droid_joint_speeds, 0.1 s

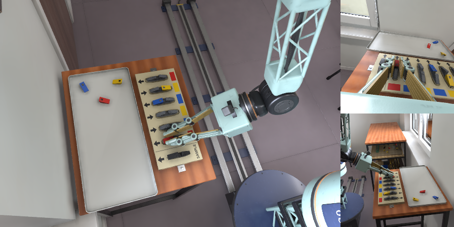R joints 57 61 141 -49 -70 -19, 560 -385 47, 84 0 -54, 0 -100 0, 15. Torso joints 165. Base. Camera 729 -169 805, -22 -36 -91, -96 26 13

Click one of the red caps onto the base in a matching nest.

[0.00, -0.02, 0.00, 0.00, 0.01, 0.01, 1.00, 0.001, 0.000, 0.000, 0.00]
